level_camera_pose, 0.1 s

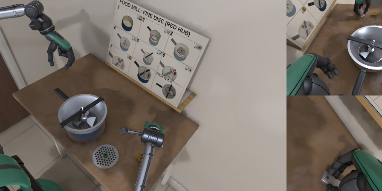R 88 767 448, -1 100 0, 18 0 98, 17, tips 15 31 124, 24 62 125, 7 62 125, -10 40 61, -21 40 55. L -299 579 677, -20 93 -29, -95 -25 -15, 40, tips 15 -19 125, 24 -74 125, 6 -74 126, -10 -40 66, -21 -39 59. Base. Camera 804, 7 74 67, 100 -10 0
R522692362499600500518500598017t500500500i500500500m500500500r500500500l500500500 L425645419480593471405475485040t500500500i500500500m500500500r500500500l500500500 B500500500

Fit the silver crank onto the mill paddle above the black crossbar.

R522685362500600500518500598002t502521492i499490496m499489495r500500498l500500499 L425645419480594471405475485040l500500499
